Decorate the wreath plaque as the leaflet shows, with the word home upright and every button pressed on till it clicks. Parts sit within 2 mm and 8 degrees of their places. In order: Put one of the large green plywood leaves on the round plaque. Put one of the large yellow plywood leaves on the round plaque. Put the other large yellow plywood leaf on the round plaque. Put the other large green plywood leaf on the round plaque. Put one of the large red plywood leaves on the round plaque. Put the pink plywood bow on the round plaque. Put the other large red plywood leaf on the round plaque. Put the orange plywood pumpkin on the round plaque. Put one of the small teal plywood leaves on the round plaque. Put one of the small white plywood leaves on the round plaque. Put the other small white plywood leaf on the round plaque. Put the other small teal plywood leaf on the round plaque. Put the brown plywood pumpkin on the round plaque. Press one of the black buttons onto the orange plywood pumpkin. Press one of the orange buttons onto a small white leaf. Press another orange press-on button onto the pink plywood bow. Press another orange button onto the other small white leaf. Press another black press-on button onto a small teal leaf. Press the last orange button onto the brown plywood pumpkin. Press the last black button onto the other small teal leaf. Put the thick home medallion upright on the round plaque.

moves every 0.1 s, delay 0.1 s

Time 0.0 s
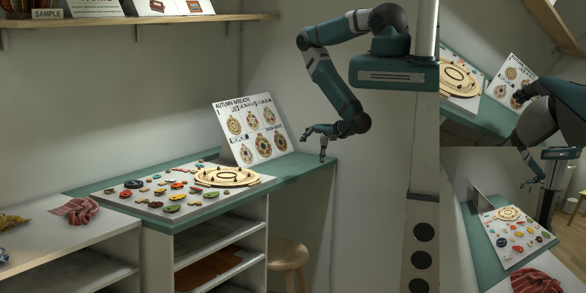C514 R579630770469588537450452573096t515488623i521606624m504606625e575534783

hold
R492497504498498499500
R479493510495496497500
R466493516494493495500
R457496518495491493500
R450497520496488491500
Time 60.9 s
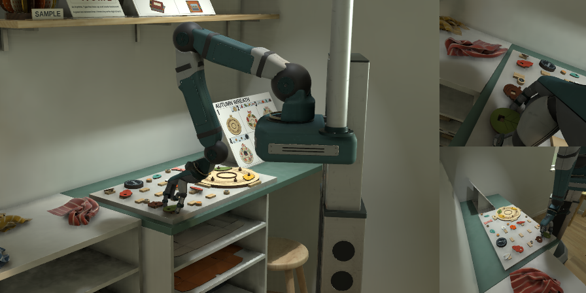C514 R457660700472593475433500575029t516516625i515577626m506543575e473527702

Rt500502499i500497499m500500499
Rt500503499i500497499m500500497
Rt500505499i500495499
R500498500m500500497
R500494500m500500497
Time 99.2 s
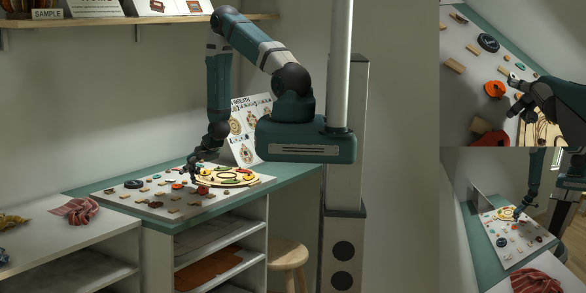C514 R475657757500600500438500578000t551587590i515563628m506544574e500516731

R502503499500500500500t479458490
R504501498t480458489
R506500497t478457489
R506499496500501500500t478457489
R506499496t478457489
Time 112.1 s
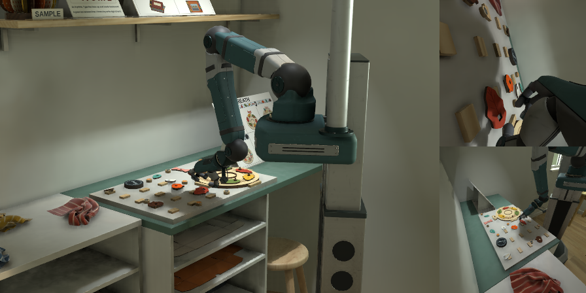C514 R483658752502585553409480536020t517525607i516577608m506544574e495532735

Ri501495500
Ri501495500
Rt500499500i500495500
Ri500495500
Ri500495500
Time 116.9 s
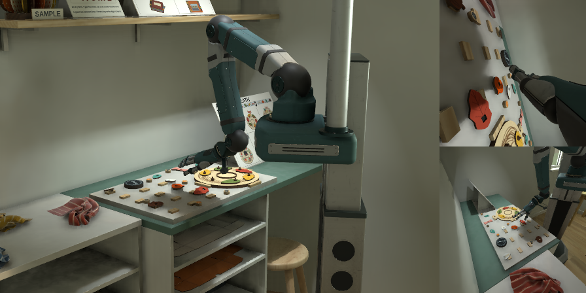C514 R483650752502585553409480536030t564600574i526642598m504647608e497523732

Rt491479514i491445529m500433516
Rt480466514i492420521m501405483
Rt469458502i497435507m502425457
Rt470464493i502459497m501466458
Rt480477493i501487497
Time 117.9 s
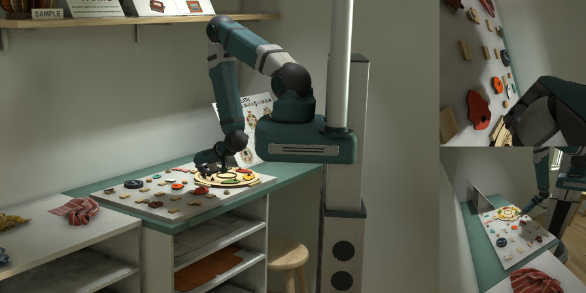C514 R483650753502585552409480537000t522545581i517549625m506544575e497523732

R486499538490510503500
R482499548488513505500i500501500
R481499552487514505500i500502501
R480499554486514505500i500502501
R480499555486515505500
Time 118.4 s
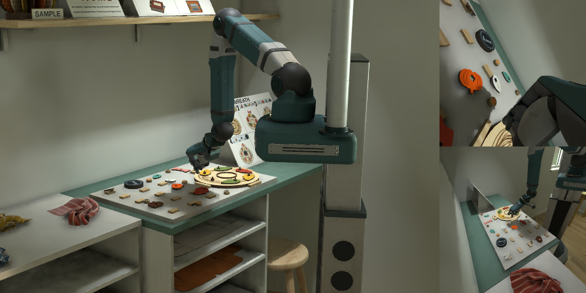C514 R474651774505594534420483558000t521544580i518546624m506544575e503517733

R480499555487515505500
R480500554487514505500
R481500553487514505500
R481500552488514504500
R485500544491512504500
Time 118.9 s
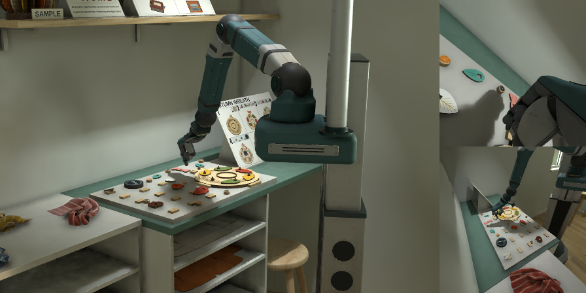C514 R463651801503600509439495579000t521544581i518548625m506544575e505522738

R490500531494508503500
R494500517497505501500
hold
hold
hold
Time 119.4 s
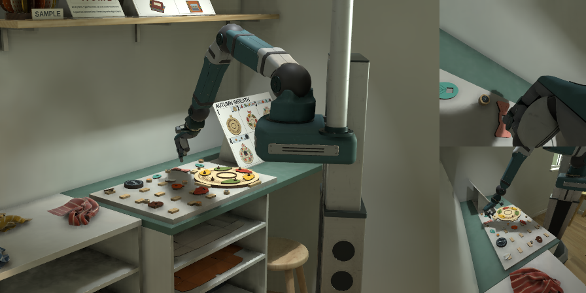C514 R459651813500600500449500586000t521544581i518548625m506544575e505530742

R500500500500500500500
R500501500
R500508499
R500516499
R499521499
R499520500
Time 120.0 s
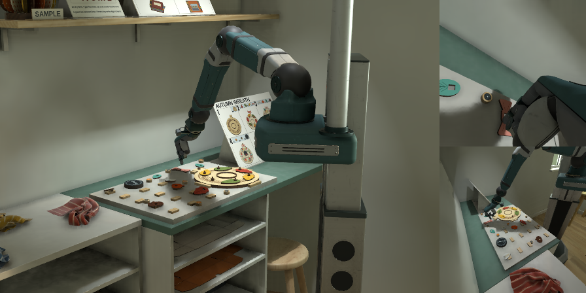C514 R459654812500600500448500586000t521544581i518548625m506544575e505533742

R500515499
R501509500
R502503501
R504501502500501500500
R506500503
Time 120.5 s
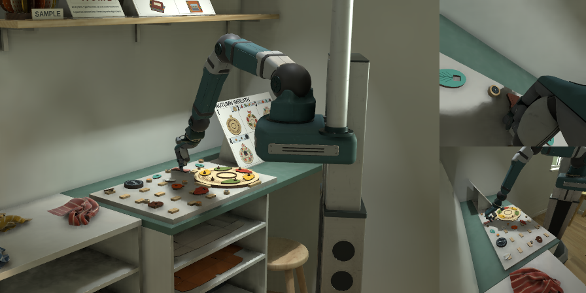C514 R459661812500600500448500586000t521544581i518548625m506544575e504538744

R507500505500501500500
R507500506500502500500
R507500506
R507500507500502500500
R507500508
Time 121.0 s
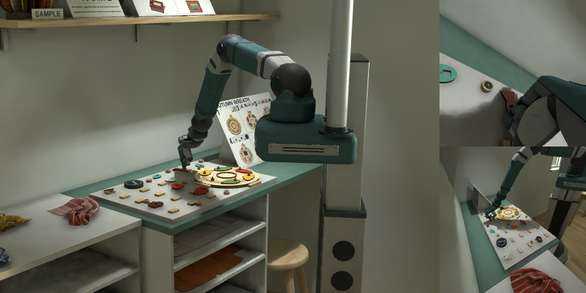C514 R462661815500600500451500587000t521544581i518548625m506544575e506539745

R506500509501501500500
R505499509500501500500
R505499509500502500500
R504500510
R503500509
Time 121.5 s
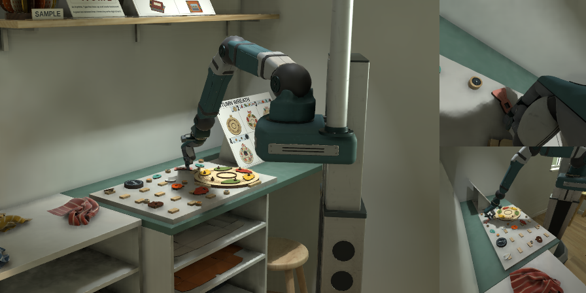C514 R465661819500600500453500588000t521544581i518548625m506544575e508540746

R502500508500501500500
R501500507
R501500505
R500498502
R500496498
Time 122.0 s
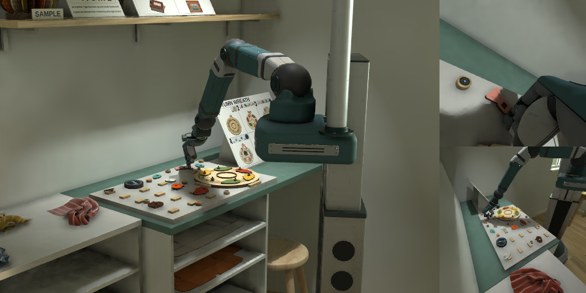C514 R466661823500600500454500589000t521544581i518548625m506544575e509543747

R500489497
R500483499
R500478500
R500478500
R500486499
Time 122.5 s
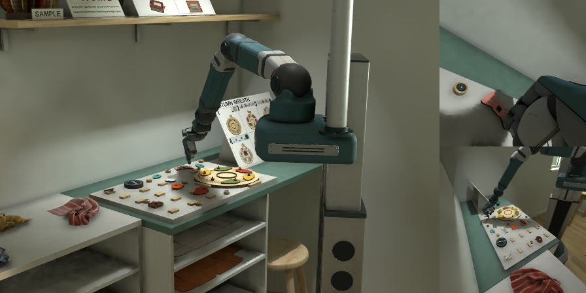C514 R466655823500600500454500589000t521544581i518548625m506544575e509537746

R500495499
hold
hold
hold
hold
hold
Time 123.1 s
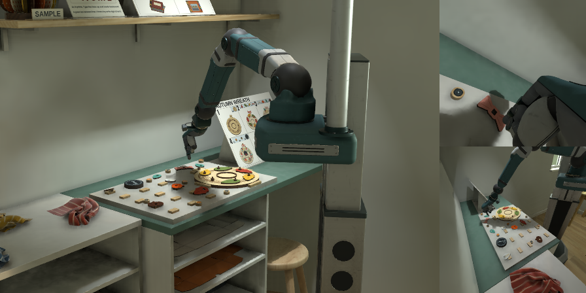C514 R466651823500600500454500589000t521544581i518548625m506544575e510534745

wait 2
Rt500500502i499503501
Rt499498518i498517504
Rt497481538i497538504
Rt495458539i498543500
Rt495449523i500537496
Ri501524495
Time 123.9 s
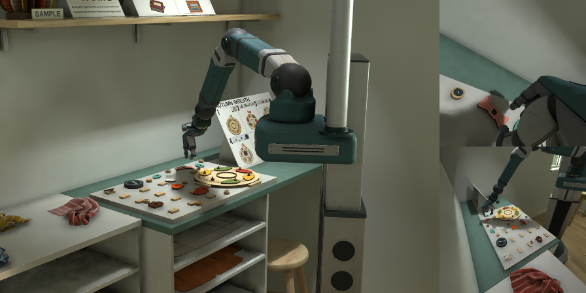C514 R466651823500600500454500589035t517516623i515588628m506544575e510534745

Rt499482498
Rt500493498
hold
R498501501500501501500t500510501i500488502
R494504504499504503500t500516500i499483499
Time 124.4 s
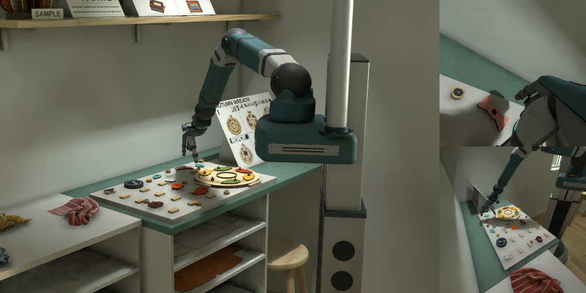C514 R466651823500600500454500589071t515489623i516605624m506544575e510534745

R489507507498507505500t500515497i500485496
R487508509497508506500t500511491i500487486
R488507508498508506500t501512484i501488485
R493505505499505504500t501510486i501490488
Rt500512491i501490495
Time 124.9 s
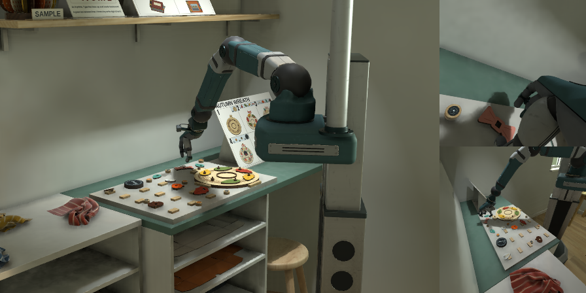C514 R460654826491599496465500594033t517513612i516578610m506544575e508540746

R500500500t499504499i500499499m500499499
Rt500508498i501494498m501499497
Rt500503499i500497500m501500500
Rt501502499m500500501
R500506500t501500500
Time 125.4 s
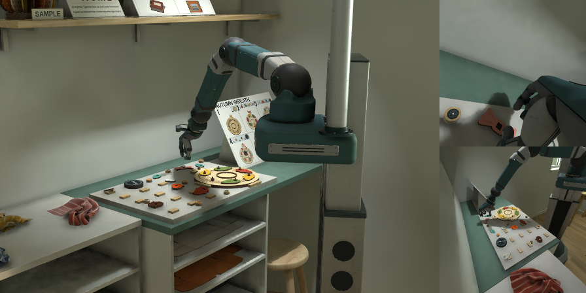C514 R460654826490599496466500594018t516523606i517569607m507543574e508541746

R500515500i500498500
R500522501t500507498i501492497m500500497
R500524501t500502499i500497499m500500499
R500519500t500500501i500503501m500500501
R500512500i499505502
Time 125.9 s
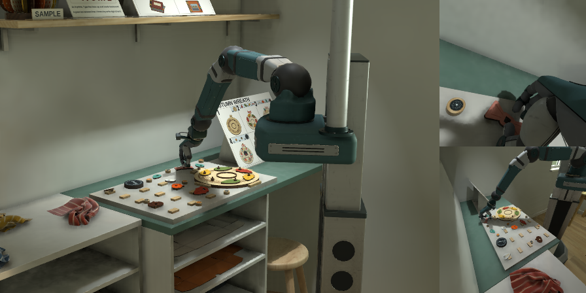C514 R460664826490599496466500594013t517527605i518565606m506543573e507548747

R500505500
Rt500499500
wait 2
Rt501505500i501495500
hold
Ri500495500
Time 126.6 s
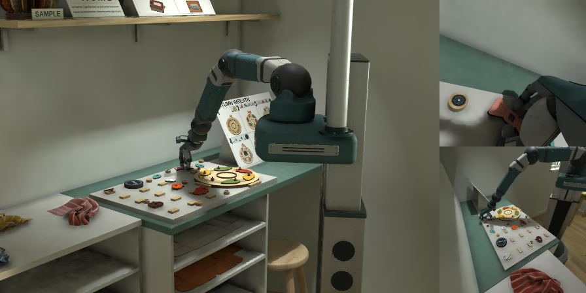C514 R460666826490599497466500594015t517525607i517568608m506543575e507551747

Rt500502500i500495500
Ri501495500
Rt499498500i500499500
Rt499500499i500498499m500500499
Rt500502498i500498498m500500497
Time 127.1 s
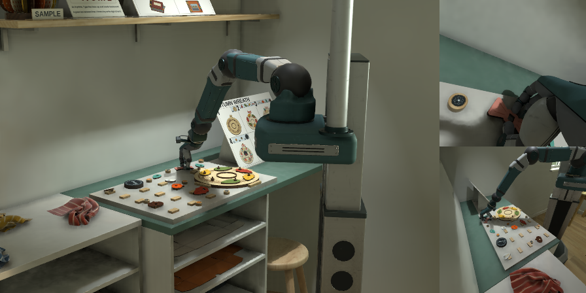C514 R460665827490599497466500594009t518529607i518562608m506543574e507551747

hold
Rt501504499i501496499m500500497
Rm500500497
Rt500502499m500500497
Rm500500497
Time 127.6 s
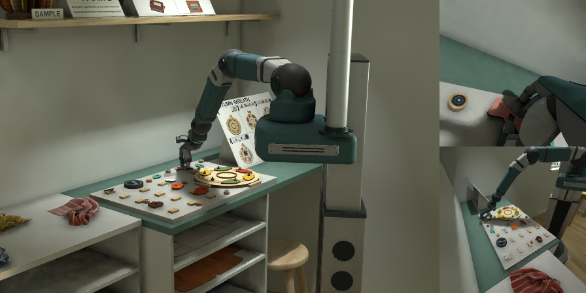C514 R460665826490599497466500594008t518530606i518562608m506543570e507551747

R500501500500499499500
R499501500501495496500i500495498m500500497
R499500500503490493500
R499500500504486491500
R498500500506483489500m500501498
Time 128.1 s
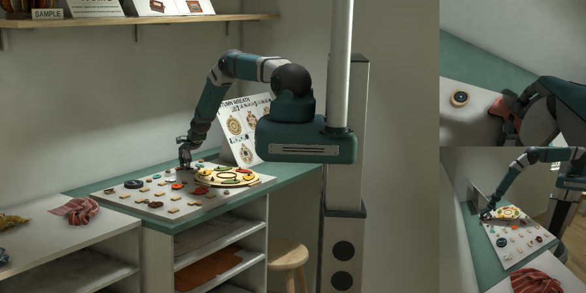C514 R460665826495600498459500591008t518530607i518562608m506543566e507551747

R498500499507481489500
R499500499508481488500
R499500499509481489500
R499500499510481489500
R499500499510483490500
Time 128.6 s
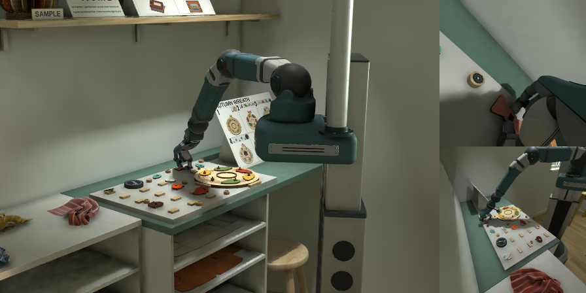C514 R460665827514598513432500573009t518530607i518562608m506544564e506551747

R499500499509485492500
R499500499509488493500
R499500499507491495500
R500498499504495497500
R500496500
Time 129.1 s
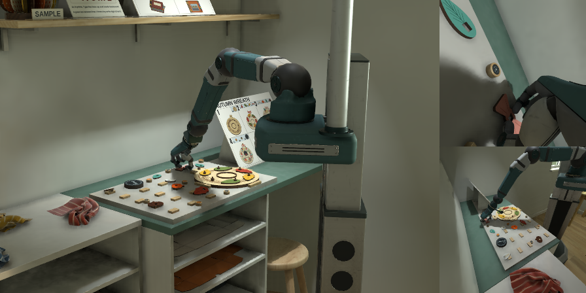C514 R459665827521592533416500554009t518530607i518562608m506544564e505550746

R500491500
R500488500
R500487500
R501489500
R501493500
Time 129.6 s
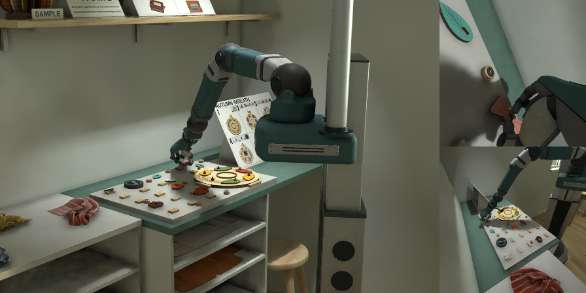C514 R459660827521591535415500552009t518530607i518562608m506544564e505545745

hold
R500500500
hold
R499500498
R499500492498502502500
R497500483496505504500
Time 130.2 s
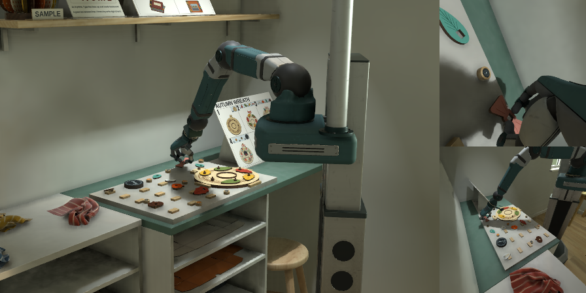C514 R460659827521591535415500552009t518530607i518562608m506544564e505544745

R495501469492508507500
R493501458489511509500
R492503454488512509500
R493504458489511508500
R495507472493507505500
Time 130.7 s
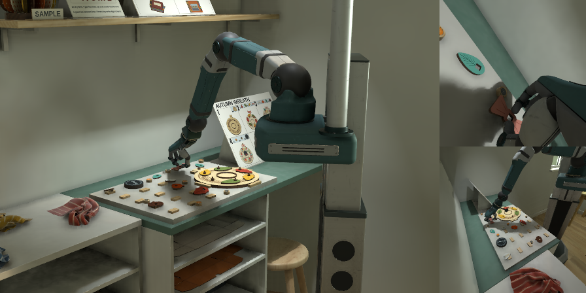C514 R457659810514597518424499565009t518530607i518562608m506544564e502536741

R497510487496503502500
R499511495
R499509499
R500506499
R500504500501499500500
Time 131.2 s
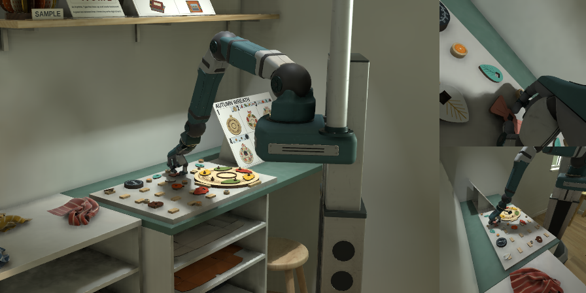C514 R456664802510599510428500570009t518530607i518562608m506544564e500536740

R499501500503496498500
R499500500505492496500
R499500499507488494500
R500500499508487493500
R499500499509487493500
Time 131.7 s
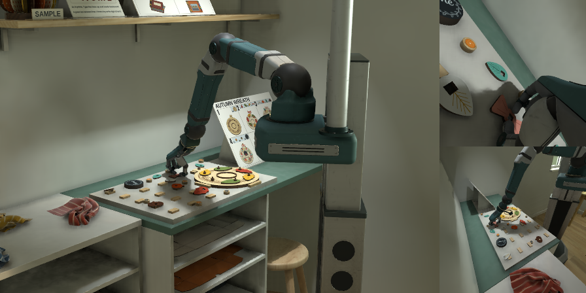C514 R456665802514597518421500562009t518530607i518562608m506544564e499537740

R499500499509488494500
R500500499508489495500
R500499499507492496500
R500498499
R500496500501499499500
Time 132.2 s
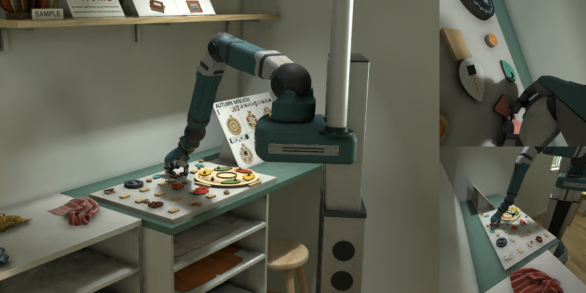C514 R455664802517592536410500545009t518530607i518562608m506544564e498537739

R500492501
R500488500
R501487500500500500500
R500489500
R500494500
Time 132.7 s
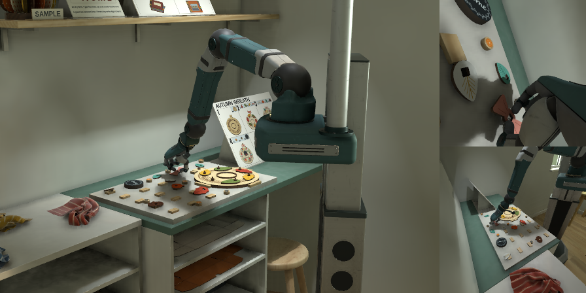C514 R456660802518591537410500543009t518530607i518562608m506544564e499533739

hold
hold
R501499501
R507498504499502500500
R514497509499504500500
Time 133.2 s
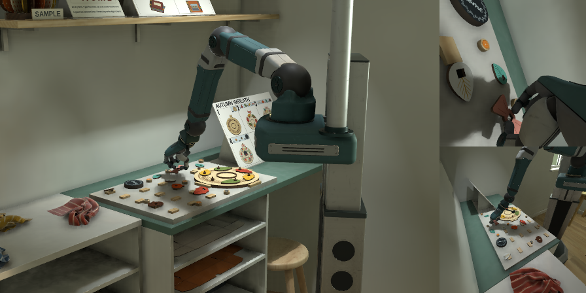C514 R456658802518591537410500543009t518530607i518562608m506544564e499532738

R527494517498507500500
R538493524497509499500
R541495526496510499500
R536498523497509500500
R523502514498506500500
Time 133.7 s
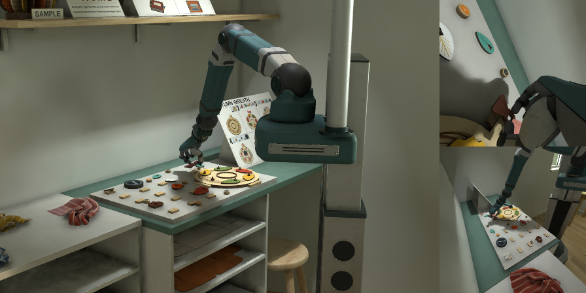C514 R472656812523593529417503556009t518530607i518562608m506544564e507530742

R510505505
R502504501
hold
hold
hold
R500501499
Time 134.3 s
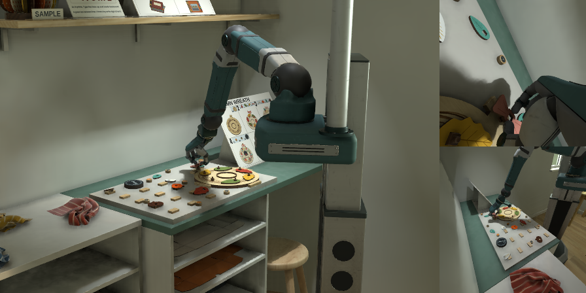C514 R476657815524593527419504559009t518530607i518562608m506544564e510531745

R500502498
R500504497
R499504498
R499504499
R500503500
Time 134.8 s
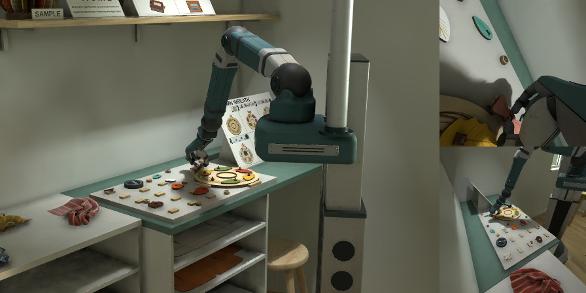C514 R475659814524593527419504559009t518530607i518562608m506544564e510532745

R500503501
R500502501
R500502501
R500502501
R500502501
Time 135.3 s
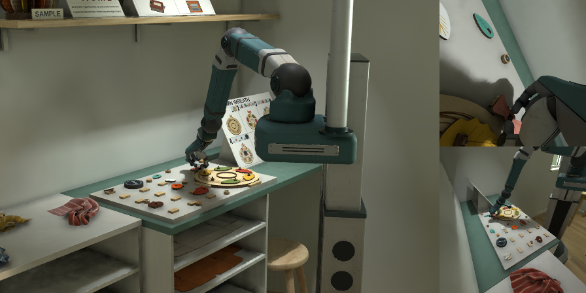C514 R475660814524593527419504559009t518530607i518562608m506544564e509533745

R500502500
hold
hold
R500500500t499502499i501495497
hold
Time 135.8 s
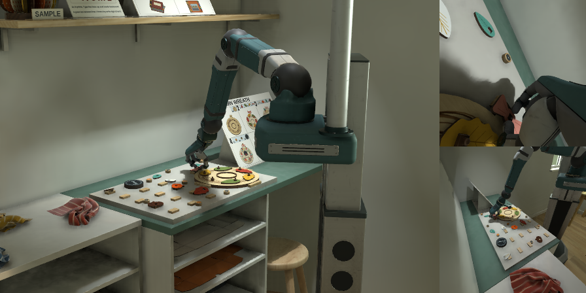C514 R475661815524593527419504559009t518530607i518562608m506544564e509534745

Rt499501499i501496498
Rt500501500i500499500
Rt500499499i500501500
Rt500496501i499504500
Rt500494501i499506500
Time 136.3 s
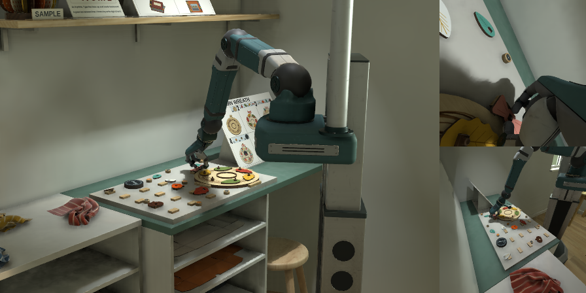C514 R475661815524593527419504559010t518529607i518563608m506544564e509534745

Rt499496500i499506500m500499505
Rm500499507
Rm500499507
Rm500500505
hold
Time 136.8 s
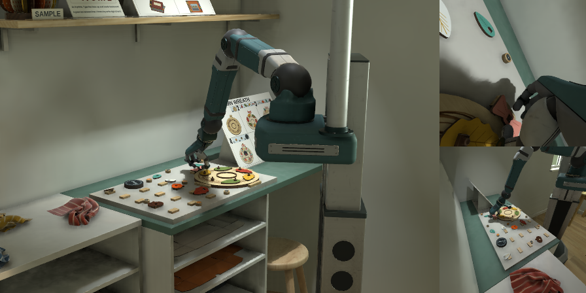C514 R475661815524593527419504559017t517524607i517569608m506543571e509534745

Rm500501502
hold
Rm500500501
R500499499t499495500i499505500
R500492498t498493500i499507499
R501486494501500501500
R502485476503499502500t500497500
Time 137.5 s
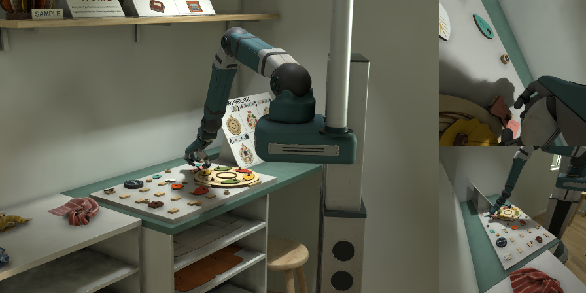C514 R475659814524593527419503559025t516519607i516575608m506543574e509533745

R503488458504499504500i500501500
R504492446504499505500
R505496442504498505500
R505498441504497505500
R505499441504497506500
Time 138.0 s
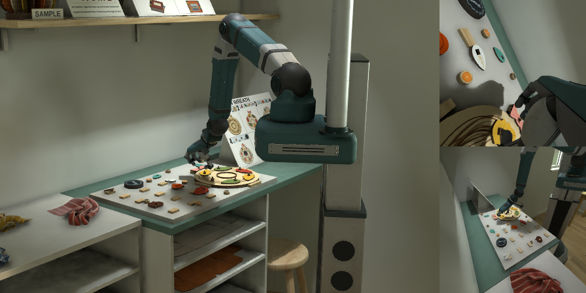C514 R478654791516592535418493556028t516517607i516576607m506543574e508522739

R505499441504497506500
R505499441504496506500
R505498443504495506500
R504499447503495506500
R503500459502496504500
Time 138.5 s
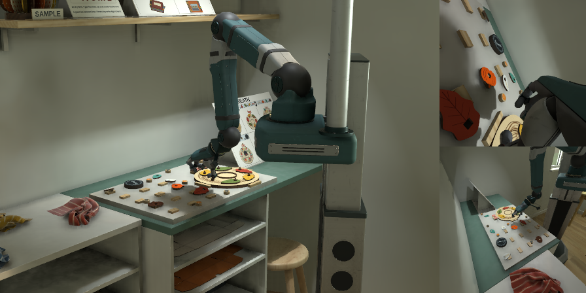C514 R480653761503591542416480550028t516517607i516576607m506543574e501521734

R502500474501497503500
R500500487
hold
R500501499
hold
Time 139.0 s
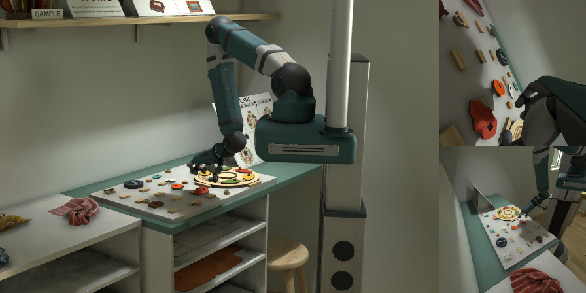C514 R481652751498590543415476546028t516517607i516576607m506543574e497524732

R500502500
R499510500499501501500
R499518501498502501500
R499524501498502501500
R500523501499501501500
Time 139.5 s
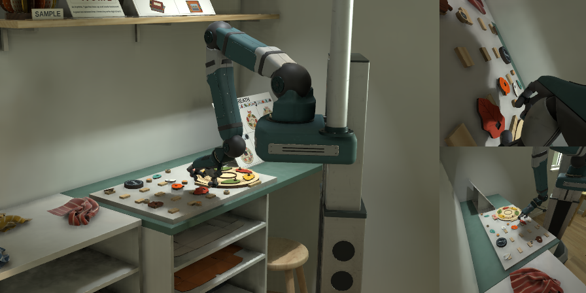C514 R481656751498591542416476548028t516517607i516576607m506543574e496528734

R500517500
R500509500
hold
R500502500
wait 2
Rt501505500i500495500
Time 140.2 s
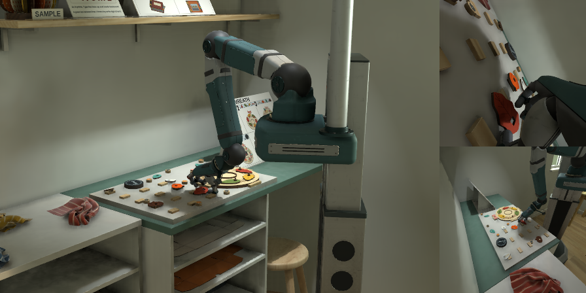C514 R481664752498591541416476549027t516518607i516576607m506543574e494535736

hold
Ri500495500
Rt501503500i500495500
Ri500495500
Rt501498500i500499500
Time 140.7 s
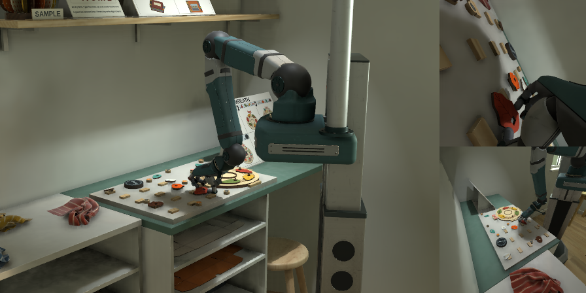C514 R481664752498591541416476549021t516521606i517570608m506543574e494536736

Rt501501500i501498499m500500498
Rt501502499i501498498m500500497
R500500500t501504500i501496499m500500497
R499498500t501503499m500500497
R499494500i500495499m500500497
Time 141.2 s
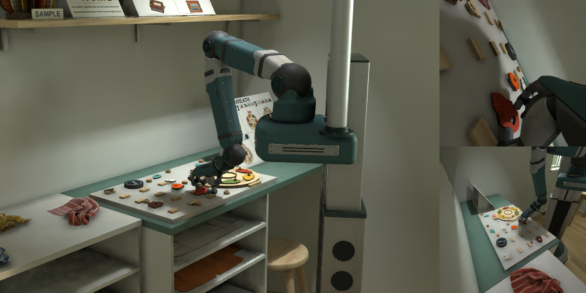C514 R481664752498591541416476549021t516521607i517570608m506544571e494535736

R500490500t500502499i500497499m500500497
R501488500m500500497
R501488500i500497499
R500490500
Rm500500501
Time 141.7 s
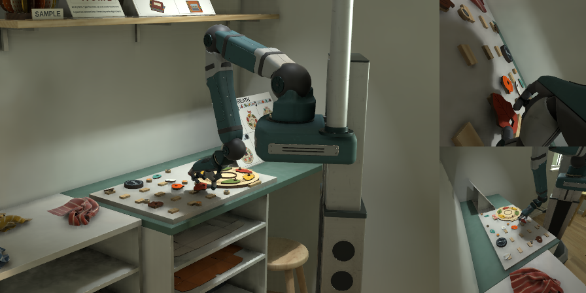C514 R481658752498591541416476549020t517522607i517570608m506544567e495531734

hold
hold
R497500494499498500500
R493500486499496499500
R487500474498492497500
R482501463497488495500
